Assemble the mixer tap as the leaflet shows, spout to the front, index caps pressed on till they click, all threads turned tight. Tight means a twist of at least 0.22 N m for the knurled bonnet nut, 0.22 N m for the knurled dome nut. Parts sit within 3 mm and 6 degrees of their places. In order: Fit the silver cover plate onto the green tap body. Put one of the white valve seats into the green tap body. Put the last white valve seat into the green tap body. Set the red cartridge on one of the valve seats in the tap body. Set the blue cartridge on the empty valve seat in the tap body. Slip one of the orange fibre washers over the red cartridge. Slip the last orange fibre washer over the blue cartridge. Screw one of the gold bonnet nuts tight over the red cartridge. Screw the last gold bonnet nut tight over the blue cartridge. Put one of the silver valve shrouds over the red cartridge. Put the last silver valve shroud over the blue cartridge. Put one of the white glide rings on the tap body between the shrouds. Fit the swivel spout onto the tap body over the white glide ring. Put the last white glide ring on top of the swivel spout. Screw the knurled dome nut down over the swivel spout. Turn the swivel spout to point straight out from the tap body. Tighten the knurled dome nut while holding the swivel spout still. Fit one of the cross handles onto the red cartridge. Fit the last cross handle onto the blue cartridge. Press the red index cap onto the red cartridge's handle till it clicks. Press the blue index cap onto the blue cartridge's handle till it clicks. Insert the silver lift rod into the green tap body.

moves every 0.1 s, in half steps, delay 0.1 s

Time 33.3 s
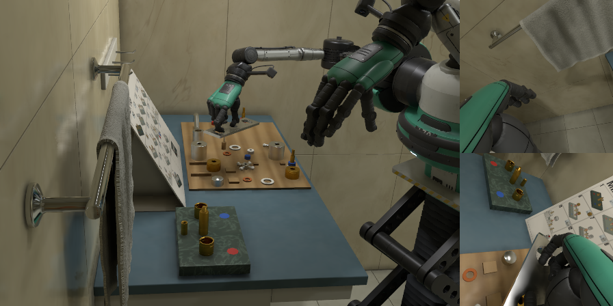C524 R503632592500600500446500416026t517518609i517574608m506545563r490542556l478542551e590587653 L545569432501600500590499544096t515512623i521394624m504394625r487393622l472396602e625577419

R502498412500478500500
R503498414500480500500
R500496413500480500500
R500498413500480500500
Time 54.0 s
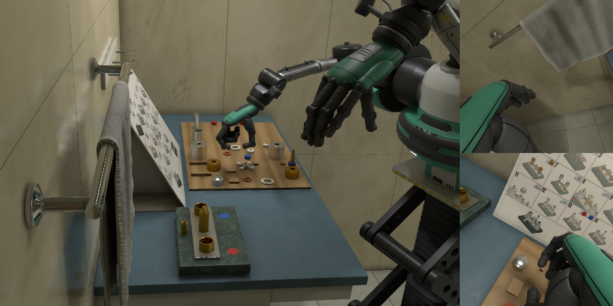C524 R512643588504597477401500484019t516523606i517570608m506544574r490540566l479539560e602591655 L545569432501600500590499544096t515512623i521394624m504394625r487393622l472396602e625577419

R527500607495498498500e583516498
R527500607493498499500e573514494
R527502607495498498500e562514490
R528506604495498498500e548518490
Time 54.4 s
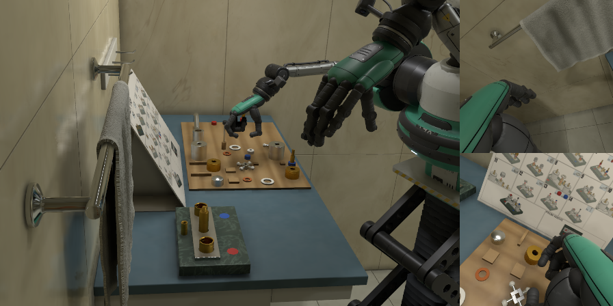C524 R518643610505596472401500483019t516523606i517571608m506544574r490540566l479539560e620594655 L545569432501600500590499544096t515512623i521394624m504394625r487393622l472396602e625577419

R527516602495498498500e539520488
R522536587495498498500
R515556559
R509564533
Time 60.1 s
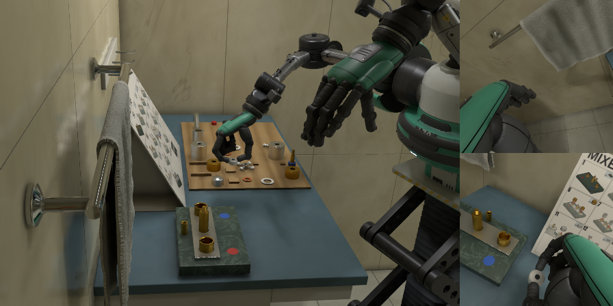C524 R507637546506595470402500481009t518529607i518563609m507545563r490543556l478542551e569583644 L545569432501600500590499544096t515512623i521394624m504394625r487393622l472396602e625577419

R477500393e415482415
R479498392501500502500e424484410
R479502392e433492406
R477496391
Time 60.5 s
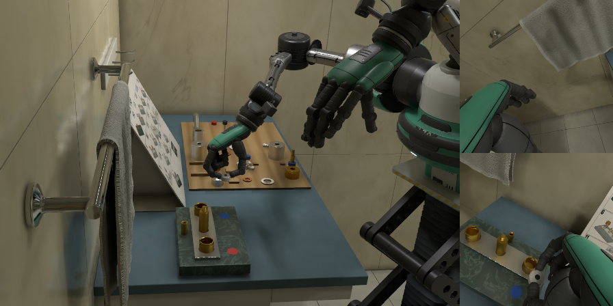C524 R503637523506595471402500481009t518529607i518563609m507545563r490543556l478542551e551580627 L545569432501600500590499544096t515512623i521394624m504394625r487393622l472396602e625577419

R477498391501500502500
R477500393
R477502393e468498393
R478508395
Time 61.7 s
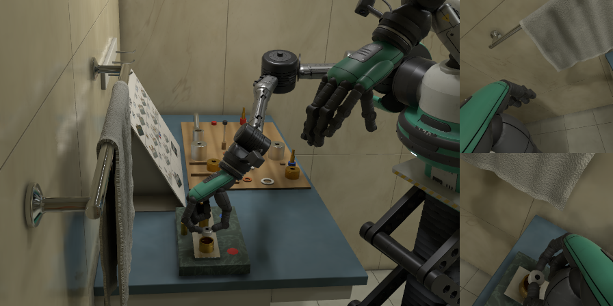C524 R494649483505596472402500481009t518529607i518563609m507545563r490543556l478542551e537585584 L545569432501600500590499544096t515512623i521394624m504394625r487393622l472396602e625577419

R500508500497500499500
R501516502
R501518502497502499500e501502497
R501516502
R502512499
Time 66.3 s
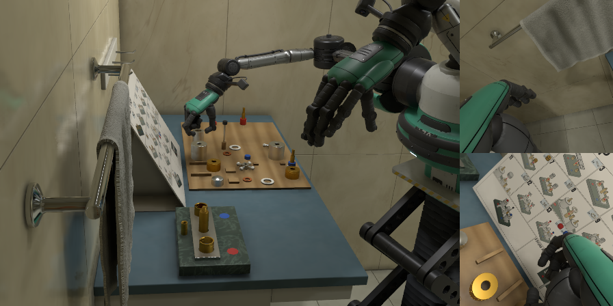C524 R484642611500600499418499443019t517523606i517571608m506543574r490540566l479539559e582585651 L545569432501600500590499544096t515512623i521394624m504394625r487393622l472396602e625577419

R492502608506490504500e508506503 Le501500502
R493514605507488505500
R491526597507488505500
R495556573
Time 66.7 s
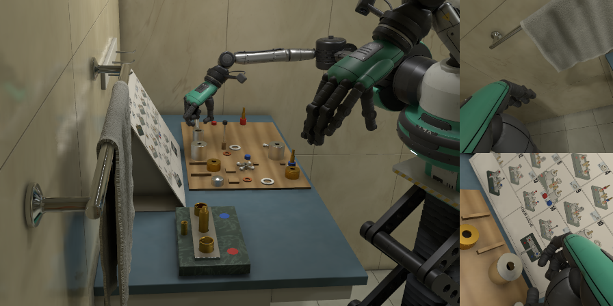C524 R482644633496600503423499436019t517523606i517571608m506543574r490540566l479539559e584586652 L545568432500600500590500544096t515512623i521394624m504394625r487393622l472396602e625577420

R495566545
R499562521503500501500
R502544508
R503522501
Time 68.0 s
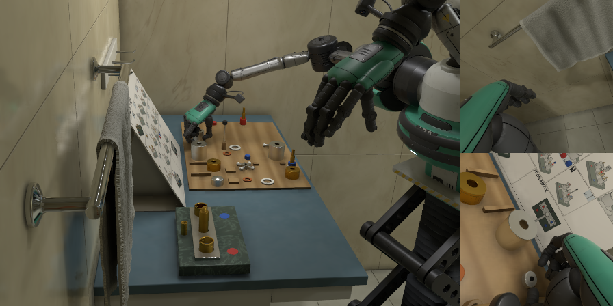C524 R482662641496600505424500435019t517523606i517571608m506543574r490540566l479539559e579586649 L545569432501600500590499544096t515512623i521394624m504394625r487393622l472396602e625577420

R500520500
R500510500
hold
hold
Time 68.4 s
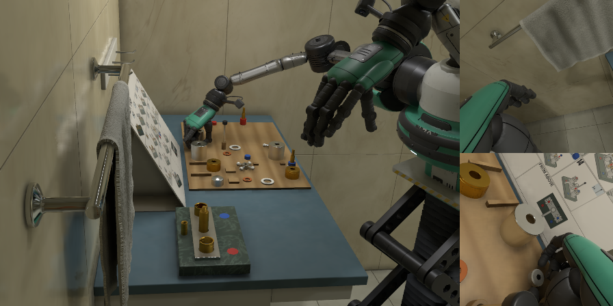C524 R481666641495600505424500435019t517523606i517571608m506543574r490540566l479539559e577586648 L545569432501600500590499544096t515512623i521394624m504394625r487393622l472396602e625577420

Rt500503500i500497500
Rt501508500i501492500
Rt501511500i501488500
Rt500509500i501490500
Rt500503500i500499499
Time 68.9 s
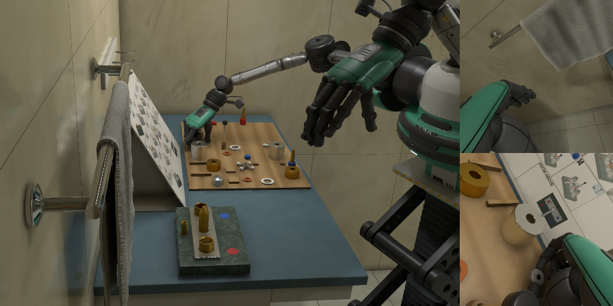C524 R481666641495600505424500435009t517530607i517564609m506543574r490540566l479539559e577586648 L545569432501600500590499544096t515512623i521394624m504394625r487393622l472396602e625577420

Rt500498498i501497497m500500499r500500499l500500499
Rt501501496i502493495m500500497r500500497l501500497
Rt500503497
Rt500502499i500497499m500500497r500500497l501501497
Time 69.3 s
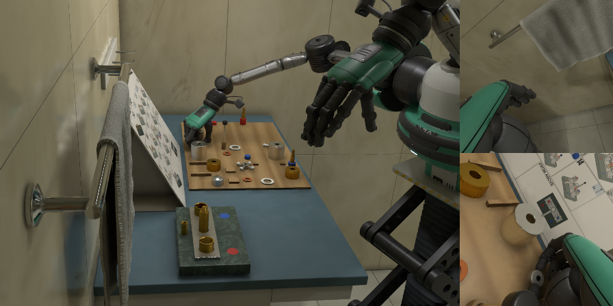C524 R482666641495600505424500435009t518528606i518562607m506543572r490540564l479539558e577586648 L545569432501600500590499544096t515512623i521394624m504394625r487393622l472396602e625577420

Rm500500497r500500497
Rm501500497r500500497l500500498
Rt500504499i501493498m501500497r500500497l500500498
Rm500500497r500500497l500500498
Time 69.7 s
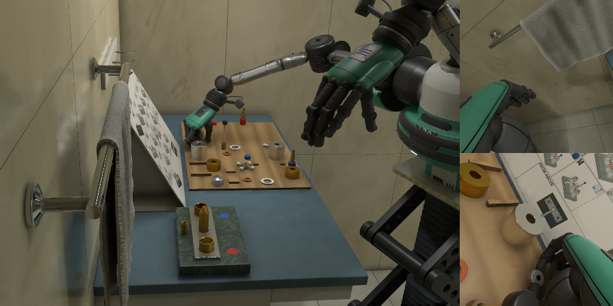C524 R482666641495600505424500435009t518529606i518563608m506543568r490540561l479540555e577586648 L545569432501600500590499544096t515512623i521394624m504394625r487393622l472396602e625577420

R500498500t500504498m500500497l500501498
R500488500t500505498i501493497m500500497r500501498l500501498
R500472500
R501446497t500505497i502492496m500501498r499501498l500501499
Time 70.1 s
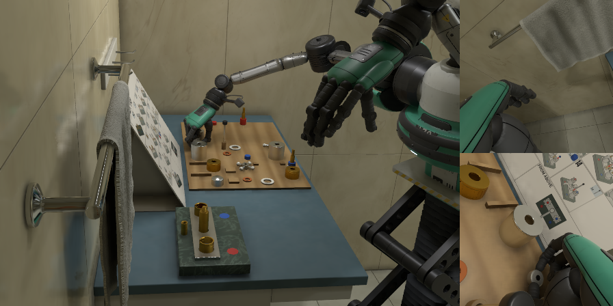C524 R482664641495600505424500435009t518529607i518563609m507543565r491541558l479541552e577586649 L545569432501600500590499544096t515512623i521394624m504394625r487393622l472396602e625577420

R501428488l500501499
R501432462m500501499r499501499
R505448431t500506497i501491496m500501499r500502499
R507470403e511504504
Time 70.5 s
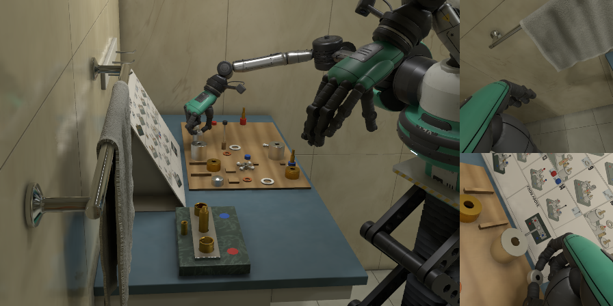C524 R482651636495600505424500435009t518529607i518563609m507544563r490542556l478542551e582585651 L545569432501600500590499544096t515512623i521394624m504394625r487393622l472396602e625577420

R508488392t500507496i501490495
R509498385
R509498385497498499500
R510500387
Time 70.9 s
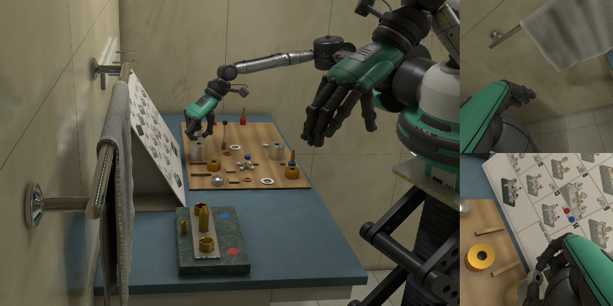C524 R483649614495600505424500435009t518529607i518563609m507545562r490543556l478542551e583585651 L545569432501600500590499544096t515512623i521394624m504394625r487393622l472396602e624578420

R510500387
R510500387
R510500387
R510498387
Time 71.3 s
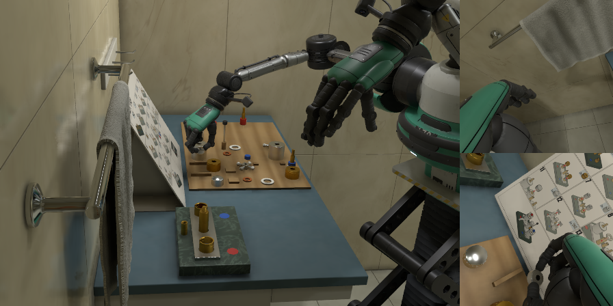C524 R485649590496600505425500434009t518529607i518563609m507545562r490543556l478542551e576584648 L545569432501600500590499544096t515512623i521394624m504394625r487393622l472396602e624578420

R510498387
R508500387e441490460
R508500387
R508496387
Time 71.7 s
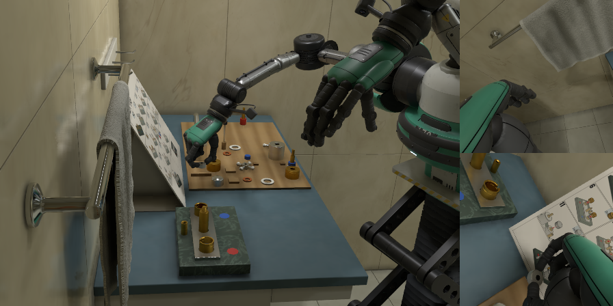C524 R487649566496600505425500434009t518529607i518563609m507545562r490543556l478542551e566583641 L545569432501600500590499544096t515512623i521394624m504394625r487393622l472396602e624578420

R510500387
R510500387
R508500387e443490428
R509500394 Le504496498
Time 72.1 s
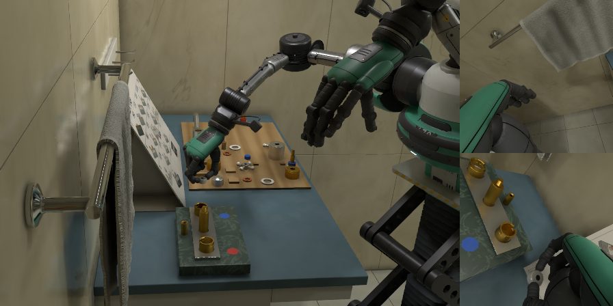C524 R489649542496600504425500434009t518529607i518563609m507545562r490543556l478542551e553582629 L545569432501600500590499544096t515512623i521394624m504394625r487393622l472396602e624577420

R506498402
R506496424
R507500450
R502498477
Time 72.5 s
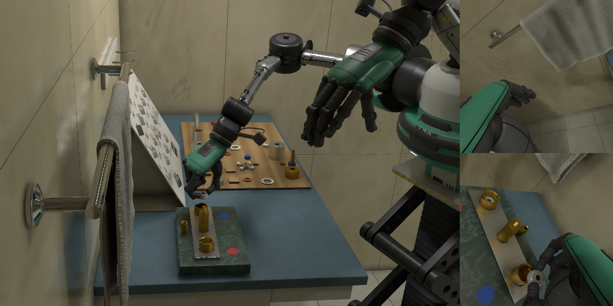C524 R490649523496600504424500434009t518529607i518563609m507545562r490543556l478542551e544580615 L545569432501600500590499544096t515512623i521394624m504394625r487393622l472396602e625577419

hold
hold
hold
R496508500
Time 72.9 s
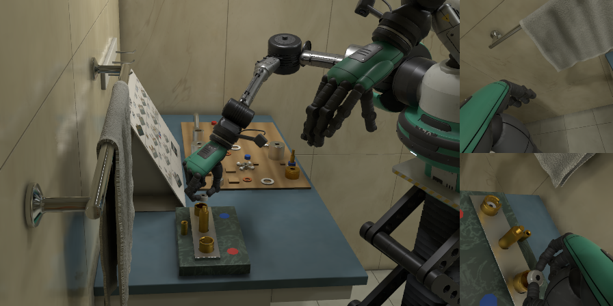C524 R490649522496600504424500434009t518529607i518563609m507545562r490543556l478542551e543580612 L545569432501600500590499544096t515512623i521394624m504394625r487393622l472396602e625577419

R494516501503500501500
R494518501
R498516501
R500516500
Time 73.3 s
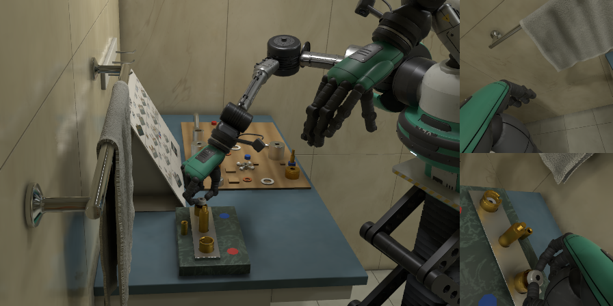C524 R489652522496600505424500434009t518529607i518563609m507545562r490543556l478542551e542581611 L545569432501600500590499544096t515512623i521394624m504394625r487393622l472396602e625577419

R500514500
hold
hold
hold
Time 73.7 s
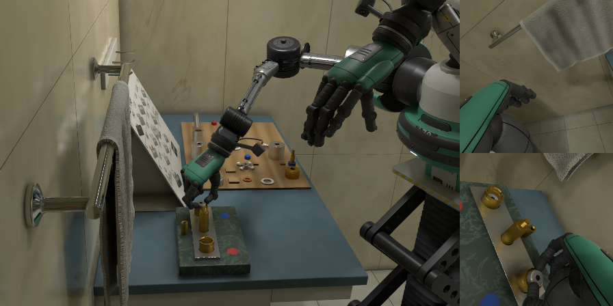C524 R489654522495600505424500434009t518529607i518563609m507545562r490543556l478542551e542582611 L545569432501600500590499544096t515512623i521394624m504394625r487393622l472396602e625577419

Rt499503498i501494497
Rt500501500i500499500
Rt500499500i500501500
Rt500498500i500502500
Rt500497501i500503500
Rt500497500i500504500
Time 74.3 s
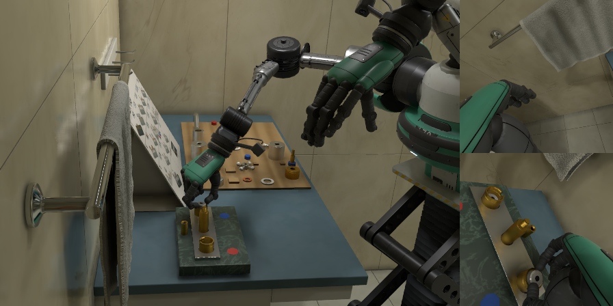C524 R489654522495600505424500434011t518528607i518563608m507545562r490543556l478542551e542582611 L545569432501600500590499544096t515512623i521394624m504394625r487393622l472396602e625577419

Rt500497499i499505500
Ri499504500m500499502r500499502l500499501
Rt499500500m500499507r500498504l500498504
Ri500500499m500499508r500497505l501497504
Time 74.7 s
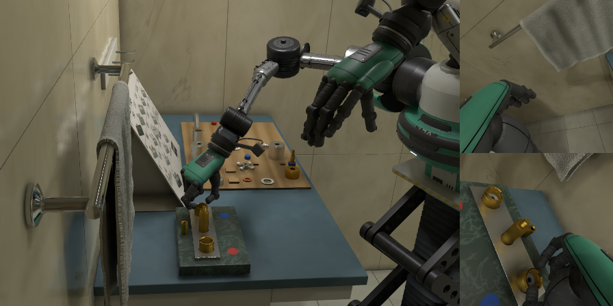C524 R489654522496600505424500434017t518525606i517569608m507545563r490543556l478542551e542582611 L545569432501600500590499544096t515512623i521394624m504394625r487393622l472396602e625577419

R500490500t499501500m500499507r500499506l501499505
R500474500m500500505
R503450505r500501503l500500503
R502430514r500500502
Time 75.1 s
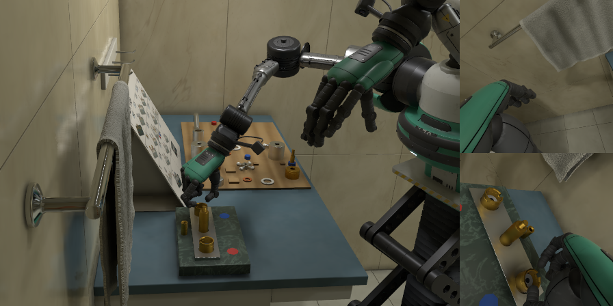C524 R489652522496600505424500434015t517525607i517569608m507543572r490541563l479539557e542581611 L545569432501600500590499544096t515512623i521394624m504394625r487393622l472396602e625577419

R507426537500508500500t500501500i500499500r500499502l500500502
R512438565500520500500t500504499i500496499m500500499r500499500l501500500
R517460590499528498500t500501500i500499500m500500501r500500501l500500501
R518484602499530498500
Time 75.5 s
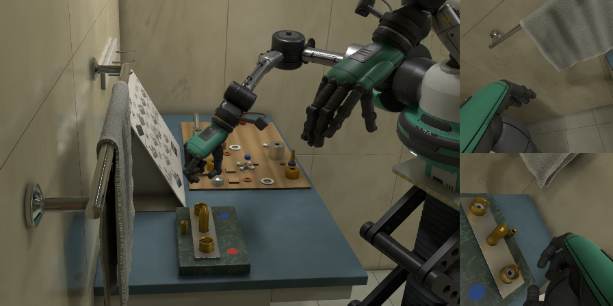C524 R490638529495600505420499439014t517527606i517567607m507544573r490540565l479539559e546578619 L545569432501600500590499544096t515512623i521394624m504394625r487393622l472396602e625577419

R519496609499532498500l500500501
R520500610499532498500t500499500
R520500610500530500500
R520500610500530500500
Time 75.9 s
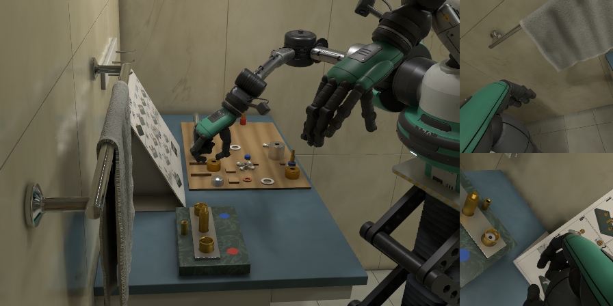C524 R494636551497600504409499459014t517527607i517567607m507544574r490540566l479539560e558580635 L545569432501600500590499544096t515512623i521394624m504394625r487393622l472396602e625577419

R520500610499532498500
R520500610499532498500
R518500611501530497500
R518500611501530497500e577522536 Le498500501
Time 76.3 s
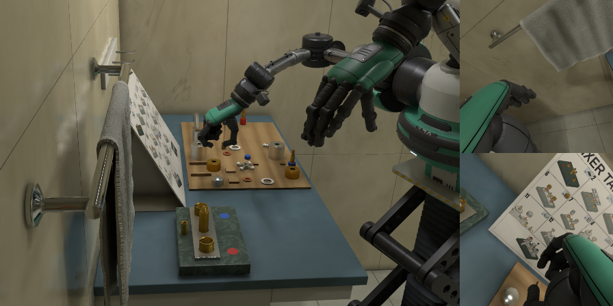C524 R498636574498600504402499480014t517526606i517567607m507544574r490540566l479539560e574583647 L545569432501600500590499544096t515512623i521394624m504394625r487393622l472396602e625577419

R519502609499530498500e579526531
R518500607500530500500e577524525
R519500609500530500500e573518518
R520500610500530500500e571516514
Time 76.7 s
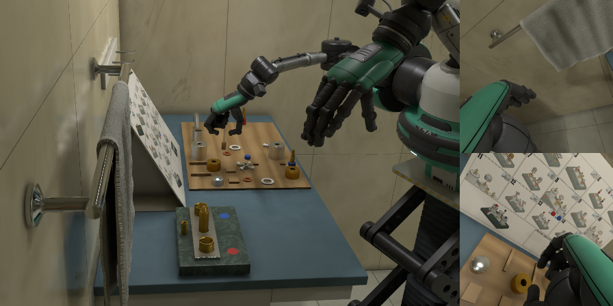C524 R502636597500600503400500501014t517526606i517567607m507544574r490540566l479539560e591588654 L545569432501600500590499544096t515512623i521394624m504394625r487393622l472396602e625577419

R520500610500532500500e567514510
R519500609500532500500e561512506
R517498609500530500500e556508502
R519500609500530500500e549512501
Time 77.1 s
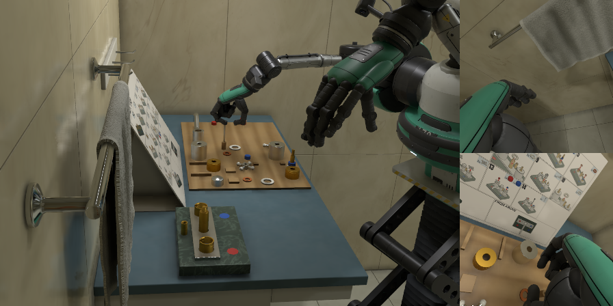C524 R506636620500600503403499524014t517526606i517567607m507544574r490540566l479539560e605591656 L545569432501600500590499544096t515512623i521394624m504394625r487393622l472396602e625577419

R519500609500530500500
R519500609500530500500
R520500610500530500500
R520500610500530500500e525506497
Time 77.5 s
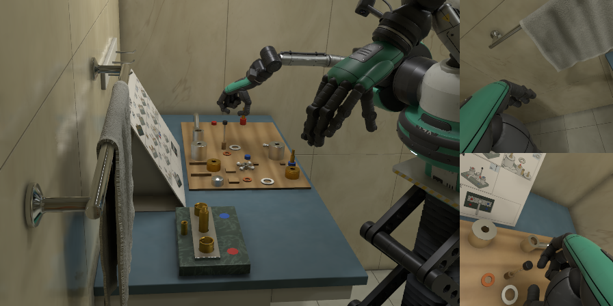C524 R511636643500600502410500544014t517526606i517567607m507544574r490540566l479539560e615593656 L545569432501600500590499544096t515512623i521394624m504394625r487393622l472396602e625577419

R517498609500530500500e521510497
R517498609501532502500e514508498
R519500609501532502500e508504498
R520500610500530500500
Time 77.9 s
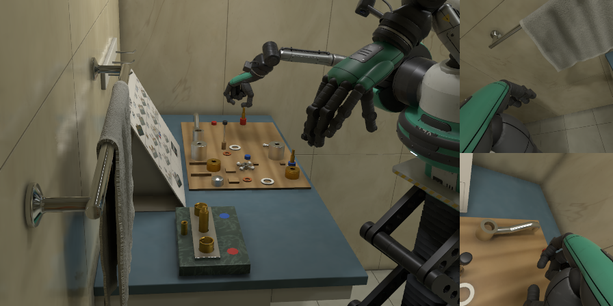C524 R515636666500600501422500563014t517526606i517567607m507544574r490540566l479539560e619594655 L545569432501600500590499544096t515512623i521394624m504394625r487393622l472396602e625577419

R520500610500530500500
R517498609501530502500
R517508600503528501500
R516526588502526499500e483506502
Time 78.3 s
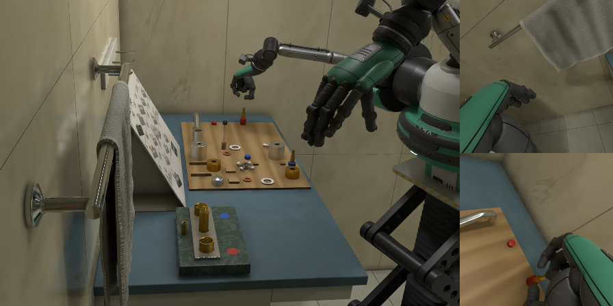C524 R519636689500600500438500578014t517526606i517567607m507544574r490540566l479539560e619593655 L545569432501600500590499544096t515512623i521394624m504394625r487393622l472396602e625577419

R511538564500518500500
R505540533
R500530509503502501500
hold
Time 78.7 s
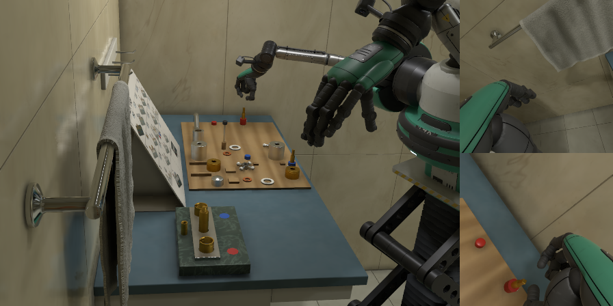C524 R521643703500600499449501586014t517526606i517567607m507544574r490540566l479539560e616594655 L545569432501600500590499544096t515512623i521394624m504394625r487393622l472396602e625577419

R499502498
hold
hold
R502512499
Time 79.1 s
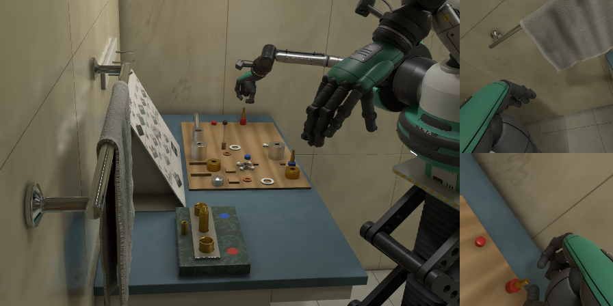C524 R521645703500600500449500586014t517526606i517567607m507544574r490540566l479539560e616595655 L545569432501600500590499544096t515512623i521394624m504394625r487393622l472396602e625577419

R502524499
R500534500
R499538498
R500536500
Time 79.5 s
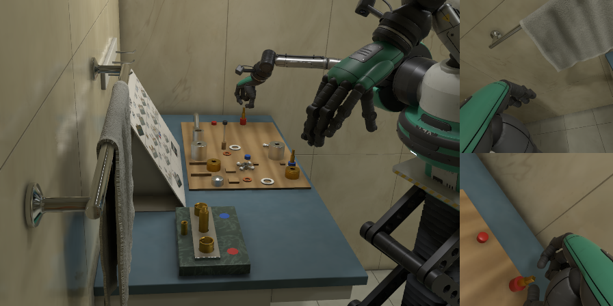C524 R521650703500600500449500586014t517526606i517567607m507544574r490540566l479539560e616595655 L545569432501600500590499544096t515512623i521394624m504394625r487393622l472396602e625577419

R500530500
R500526500
R502520499
R502512499
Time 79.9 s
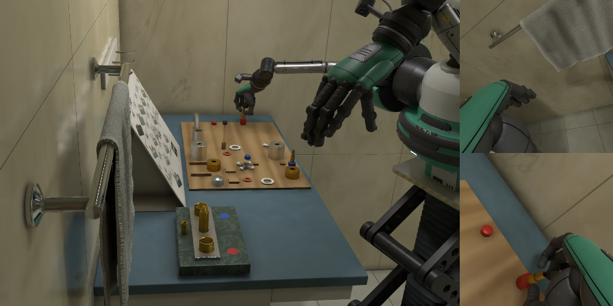C524 R521657703500600500449500586014t517526606i517567607m507544574r490540566l479539560e615596655 L545569432501600500590499544096t515512623i521394624m504394625r487393622l472396602e625577419

hold
R500500500
Rt500503500i500498500
Rt501505500i501495500
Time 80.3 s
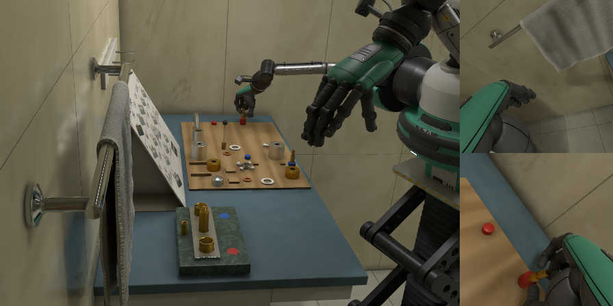C524 R521658703500600500449500586014t517527606i517567607m507544574r490540566l479539560e615596655 L545569432501600500590499544096t515512623i521394624m504394625r487393622l472396602e625577419

hold
Ri500495500
Ri500495500
Rt500501500i501495500
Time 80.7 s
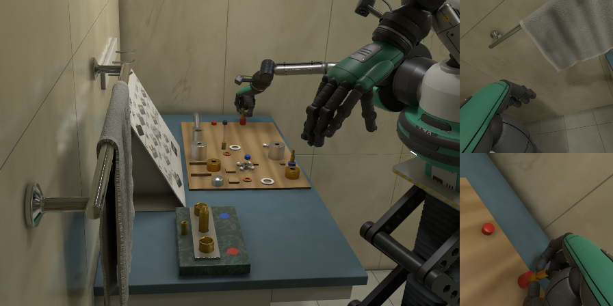C524 R521658703500600500449500586006t518531606i518562608m507544574r490540566l479539560e615596655 L545569432501600500590499544096t515512623i521394624m504394625r487393622l472396602e625577419

Rt500502500i501495500
Rt500503500i501495500
Rt500500499i500499500
Rt500502498i500498498m500500499r500500499l500500499
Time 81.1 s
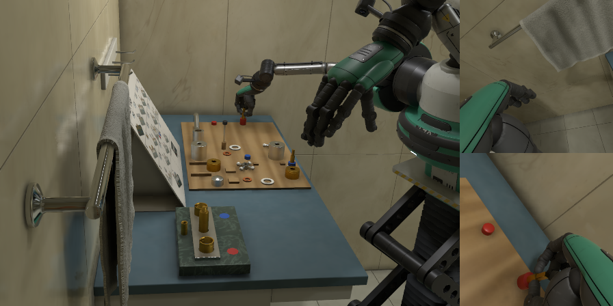C524 R521658703500600500449500586003t518533607i519557608m507544574r490540566l479539560e615596655 L545569432501600500590499544096t515512623i521394624m504394625r487393622l472396602e625577419

Rt501506497i501495496m500500497r500500497l501500497
Rt501507497i501494496
Rm500500497r500500497l501501497
Ri501493497m500500497r500500497
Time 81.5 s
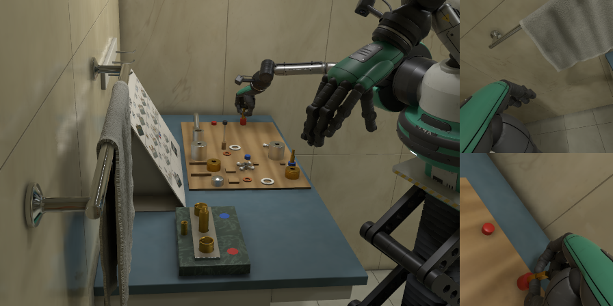C524 R521658703500600500449500586002t518534606i519557608m507544572r490540563l479539557e615596655 L545569432501600500590499544096t515512623i521394624m504394625r487393622l472396602e625577419

Rt500503499i501495498m500500497r500500497l500500498
Ri501496498m500500497r500500497l500500498
Rm500500497l500500498
R500498500m500500497r500501498l500501498
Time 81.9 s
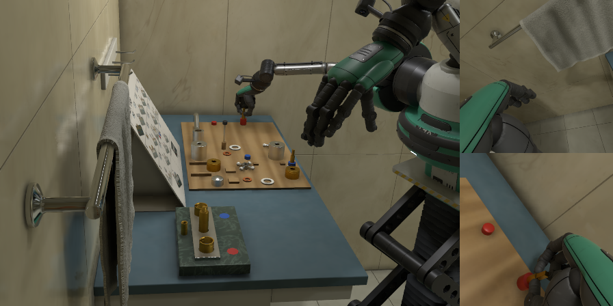C524 R521658703500600500449500586002t518534606i519557608m507544568r490540560l479540554e615596655 L545569432501600500590499544096t515512623i521394624m504394625r487393622l472396602e625577419

R500486500
R500472500e506500499
R500448500e504500500
R500430500
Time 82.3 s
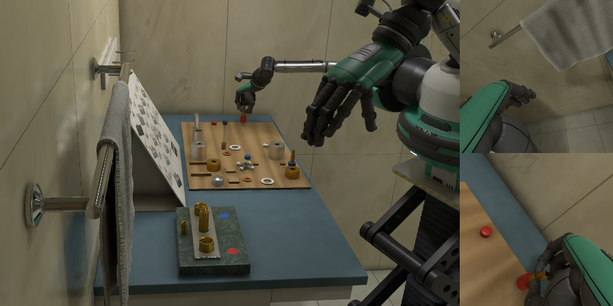C524 R521654703500600500449500586002t518534606i519557608m507544565r490541558l479541553e615596655 L545569432501600500590499544096t515512623i521394624m504394625r487393622l472396602e625577419

R498414496i501495498r499501499
R500414491i501495497m500501499
R494418469500490500500l500501499
R492430446500480500500t500504498i501494496m500501498r500501499e511498499
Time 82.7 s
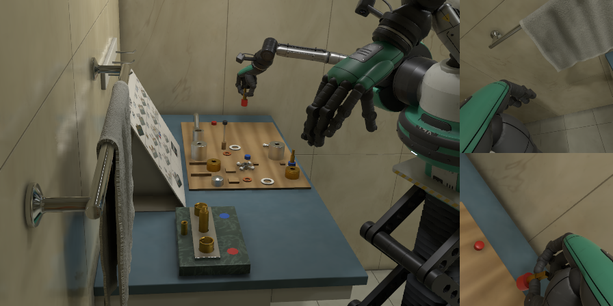C524 R521637702500600500448499586002t518534606i519557608m507545565r490542558l478541553e616593655 L545569432501600500590499544096t515512623i521394624m504394625r487393622l472396602e625577419

R490454420499470498500t500505498i501493496
R490478401499462498500r500501499l500500499
R487494391500456500500t500507497i501492495
R487500391498456501500
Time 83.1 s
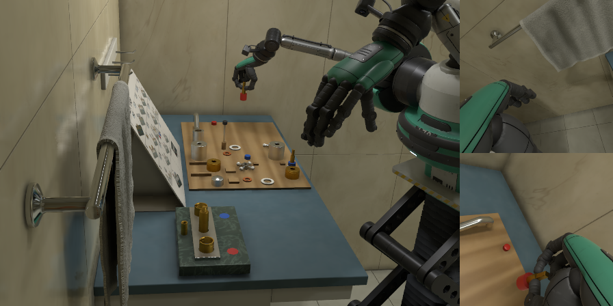C524 R519629684500600501430499571002t518534606i519557608m507545563r490543557l478542551e620593655 L545569432501600500590499544096t515512623i521394624m504394625r487393622l472396602e625577419

R486500389497458499500r500500499e510510497
R486500389497458499500e504510498
R486500389498458501500e497506499
R487502391498458501500e491504500
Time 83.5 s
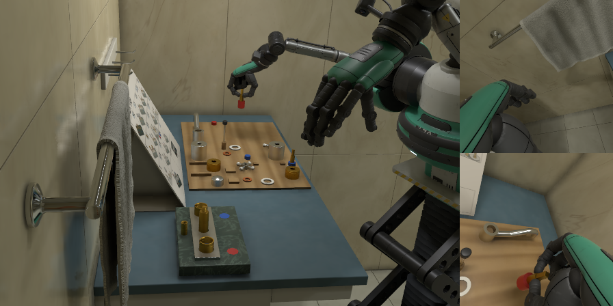C524 R516629661500600501412500547002t518534606i519557608m507545563r490543556l478542551e622594655 L545569432501600500590499544096t515512623i521394624m504394625r487393622l472396602e625577419

R487500391497458499500
R486500389497460499500
R486500389498460501500
R487500391498458501500e466498503
